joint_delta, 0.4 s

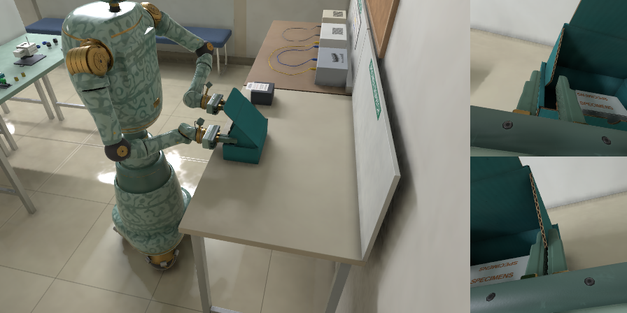R joints 16 18 -55 92 -58 -62 -66, 513 -97 105, 100 0 -1, 0 -100 0, 2. L joints 54 32 -110 108 -11 -108 -32, 469 121 122, 100 -4 -8, -4 -100 0, 22. Torso joints 379. Base. Camera 772 -1173 919, -18 75 -63, 98 22 -2

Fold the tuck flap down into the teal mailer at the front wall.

R500500501502511504492498 L592502549687717510340496 B500500500
